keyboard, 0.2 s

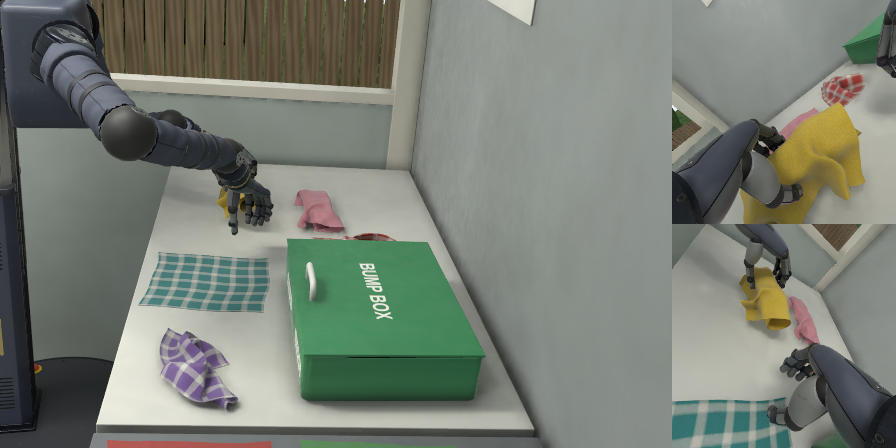R -153 749 1715, 0 100 0, 43 0 90, 52, tips 15 13 124, 21 80 126, 4 80 125, -13 81 121, -27 83 109. L -185 739 1963, 40 92 5, -91 40 -10, 49, tips 16 -9 124, 21 -75 126, 4 -73 125, -13 -70 122, -27 -68 109. Base. Camera 832, 3 39 92, 100 -8 0

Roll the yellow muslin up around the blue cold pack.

R> x1 L> d13 r3 w8 i1 l6 x15
